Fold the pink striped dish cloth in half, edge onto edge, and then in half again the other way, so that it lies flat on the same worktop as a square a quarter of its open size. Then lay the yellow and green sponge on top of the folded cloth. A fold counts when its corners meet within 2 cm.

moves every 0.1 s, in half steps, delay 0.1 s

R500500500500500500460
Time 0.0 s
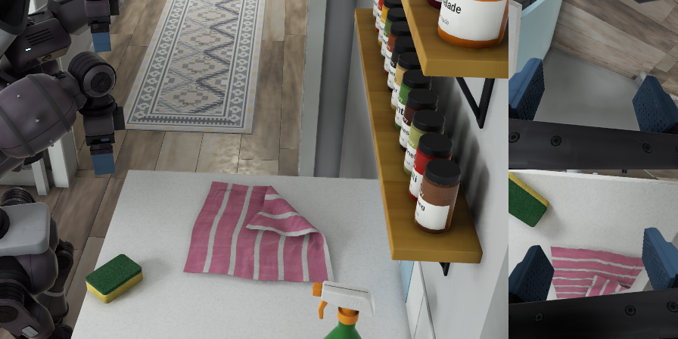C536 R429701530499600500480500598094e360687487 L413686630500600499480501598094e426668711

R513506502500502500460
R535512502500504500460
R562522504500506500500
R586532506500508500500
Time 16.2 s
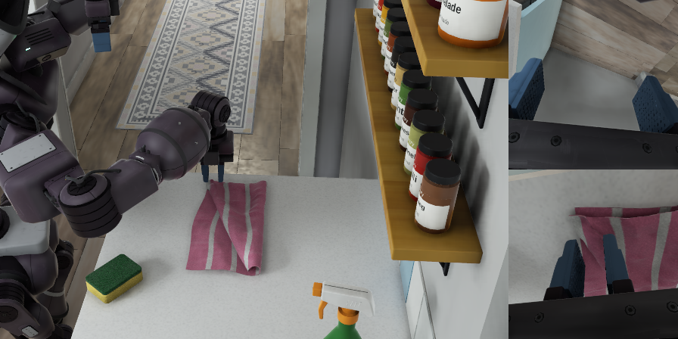C536 R480743568500600500600500499023e426707500 L413686630500600499480501598094e426668711

hold
R500502500
R501512499
R504524499
R504528499
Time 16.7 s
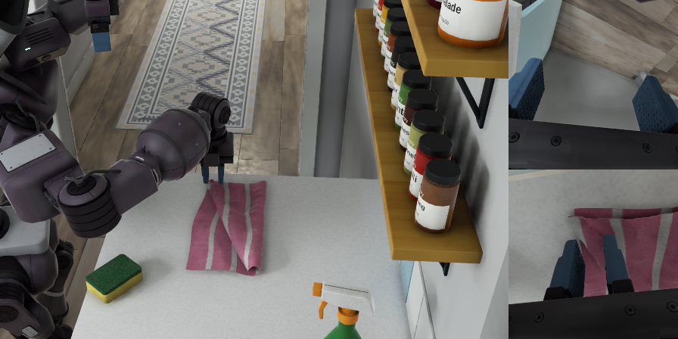C536 R480744568500600500600500499023e426707500 L413686630500600499480501598094e426668711

R504526499
R503522500
R503518500
R503516500
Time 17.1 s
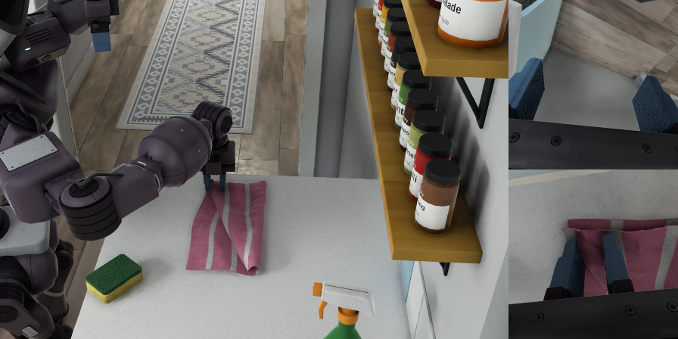C536 R481750568500600500600500499023e426709500 L413686630500600499480501598094e426668711

R501510499
hold
R500504500
hold
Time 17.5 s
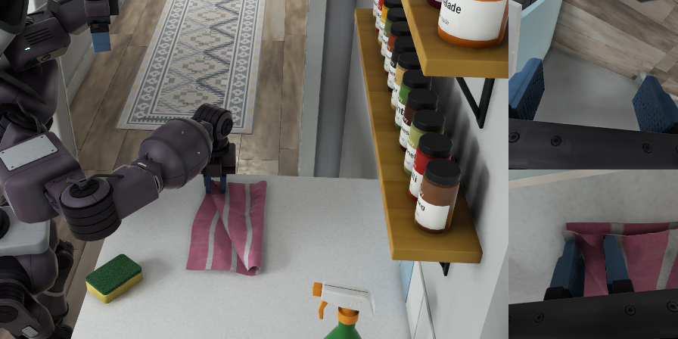C536 R481751568500600500600500499023e426709500 L413686630500600499480501598094e426668711

R500502500
hold
R500502500500500500494
R501502499
R503502500500500500490
R503502500
R503502500499500499490
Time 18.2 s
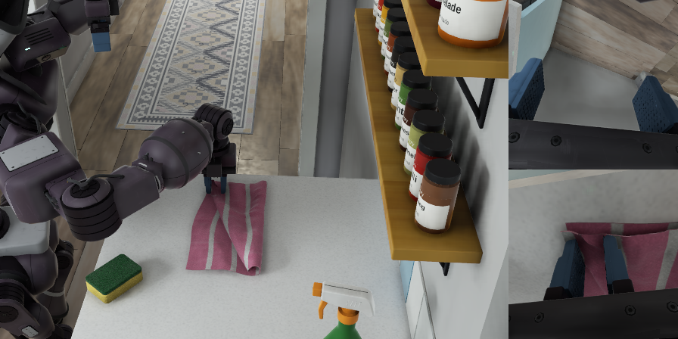C536 R481751568500600500600500499017e427709500 L413686630500600499480501598094e426668711

R504504499499500499494
R504502499500500500493
R503502500500500500493
R503504500
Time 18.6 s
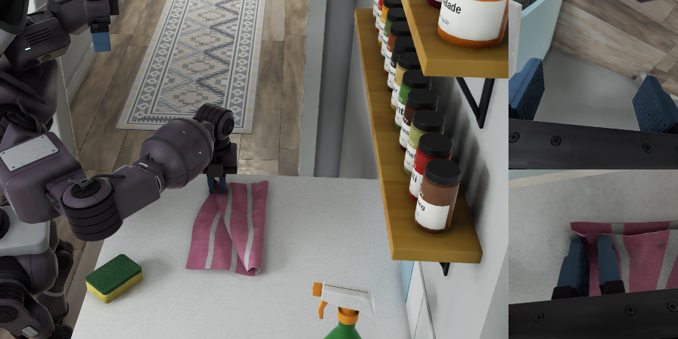C536 R482751568500600500600500499006e427710500 L413686630500600499480501598094e426668711

R503502500
R504502499500500500495
hold
hold
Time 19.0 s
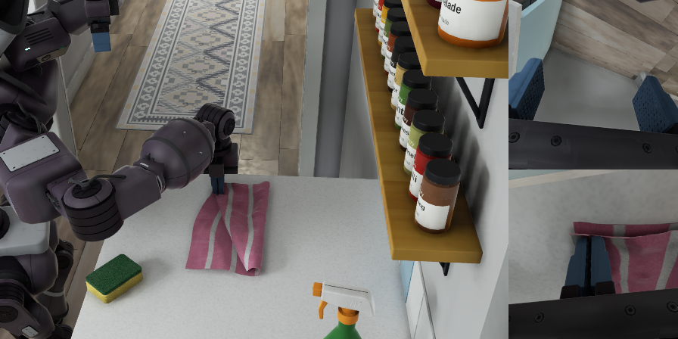C536 R482751568500600500600500499002e427710500 L413686630500600499480501598094e426668711

hold
R500504500
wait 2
R500494500
R500488500
R500486500
